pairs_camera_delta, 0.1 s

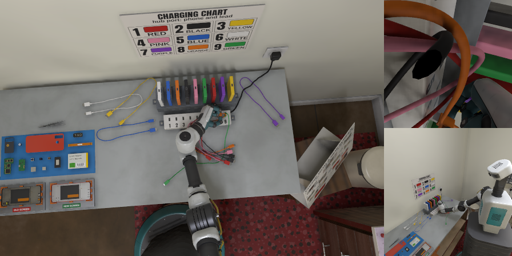R 131 -57 1242, 89 -4 46, -11 -99 12, 3, tips 17 34 106, 19 59 108, 7 45 62, -10 43 56, -22 41 51. Base. Camera 2091, -1 -17 -99

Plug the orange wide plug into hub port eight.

position x=+0 y=+0 z=+1 rotation rx=-0.2 ry=+0.1 rz=+0.0 grip=-3 thumb thumb_x=+2 thumb_y=+12 thumb_z=-6 index index_x=+2 index_y=-12 index_z=-7 middle middle_x=+0 middle_y=-1 middle_z=+1 ring ring_x=+0 ring_y=+0 ring_z=+0 little little_x=+0 little_y=+0 little_z=+0 | base forward=+0 left=+0 turn_left=+0.0
